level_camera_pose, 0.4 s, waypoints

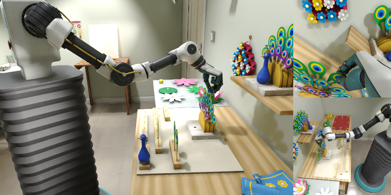R 299 324 938, 10 99 -1, 99 -10 -6, 0, tips 14 37 125, 23 51 125, 6 51 126, -10 43 56, -22 42 51. Base. Camera 1332, -1 35 94, 100 4 0
R575581485510599499599490494000t500500500i500500500m500500500r500500500l500500500 B500500500

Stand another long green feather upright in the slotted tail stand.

R575578485510599499599490494021t501492500i500514500m500513500r500498506l501498505
